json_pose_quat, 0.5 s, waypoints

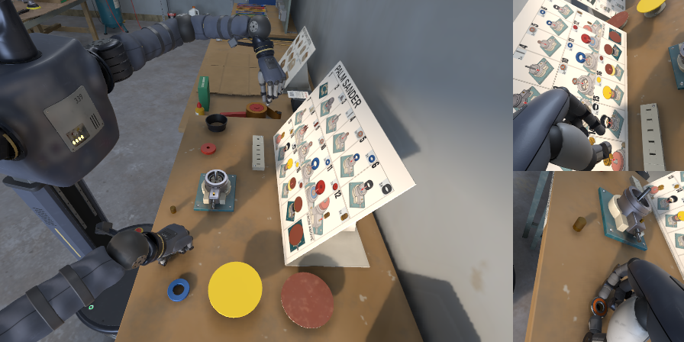R 376 -133 -4, 0 0 -100, 26 97 0, 13, tips 17 26 107, 17 65 108, 6 44 75, -10 40 66, -21 39 60. L 522 361 214, 0 0 -100, -64 77 0, 2, tips 15 -35 124, 16 -60 126, 6 -43 74, -10 -41 66, -21 -39 60. Base. Camera 624 -430 656, -10 70 -70, 98 20 6
{"right": {"position": [0.376, -0.133, -0.004], "rotation": [0.001, 0.131, 0.991, -0.001], "gripper": 0.013, "thumb": [0.017, 0.026, 0.107], "index": [0.017, 0.065, 0.108], "middle": [0.006, 0.044, 0.075], "ring": [-0.010, 0.040, 0.066], "little": [-0.021, 0.039, 0.060]}, "left": {"position": [0.522, 0.361, 0.214], "rotation": [0.001, -0.342, 0.940, 0.000], "gripper": 0.002, "thumb": [0.015, -0.035, 0.124], "index": [0.016, -0.060, 0.126], "middle": [0.006, -0.043, 0.074], "ring": [-0.010, -0.041, 0.066], "little": [-0.021, -0.039, 0.060]}, "base": [0.000, 0.000, 0.000]}

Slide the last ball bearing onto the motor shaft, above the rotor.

{"right": {"position": [0.375, -0.134, 0.006], "rotation": [0.000, 0.131, 0.991, -0.002], "gripper": 0.000, "thumb": [0.018, 0.031, 0.105], "index": [0.019, 0.060, 0.106], "middle": [0.006, 0.044, 0.069], "ring": [-0.010, 0.040, 0.062], "little": [-0.020, 0.040, 0.055]}, "left": {"thumb": [0.015, -0.035, 0.125], "index": [0.015, -0.059, 0.126], "little": [-0.021, -0.039, 0.059]}}
